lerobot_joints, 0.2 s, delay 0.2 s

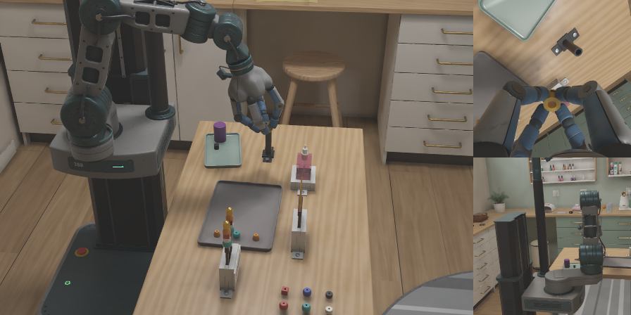R joints -17 -80 8 101 2 52 2, 174 487 946, -2 33 -94, -6 94 33, 20, tips 0 -20 157, 19 0 157, 0 19 158, -20 0 157. Torso joints 486. Base. Camera 1625 595 1791, -83 -10 -54, -11 99 -2
{"j1.pos": -17.3, "j2.pos": -79.8, "j3.pos": 8.0, "j4.pos": 101.1, "j5.pos": 2.4, "j6.pos": 51.6, "j7.pos": 1.6, "grip.pos": 12, "thumb_x.pos": 0.0, "thumb_y.pos": -19.6, "thumb_z.pos": 157.3, "index_x.pos": 19.4, "index_y.pos": 0.0, "index_z.pos": 157.0, "middle_x.pos": 0.0, "middle_y.pos": 19.3, "middle_z.pos": 158.0, "ring_x.pos": -19.8, "ring_y.pos": 0.0, "ring_z.pos": 157.3, "t1.pos": 486.0, "forward.pos": 0.0, "left.pos": 0.0, "turn_left.pos": 0.0}

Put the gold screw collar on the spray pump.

{"j1.pos": -29.2, "j2.pos": -63.0, "j3.pos": 20.7, "j4.pos": 77.5, "j5.pos": 2.7, "j6.pos": 70.0, "j7.pos": -16.9, "grip.pos": 3, "thumb_x.pos": 0.0, "thumb_y.pos": -9.7, "thumb_z.pos": 152.6, "index_x.pos": 5.3, "index_y.pos": 0.0, "index_z.pos": 150.3, "middle_x.pos": 0.0, "middle_y.pos": 2.3, "middle_z.pos": 149.9, "ring_x.pos": -5.0, "ring_y.pos": 0.0, "ring_z.pos": 149.8, "t1.pos": 486.0, "forward.pos": 0.0, "left.pos": 0.0, "turn_left.pos": 0.0}
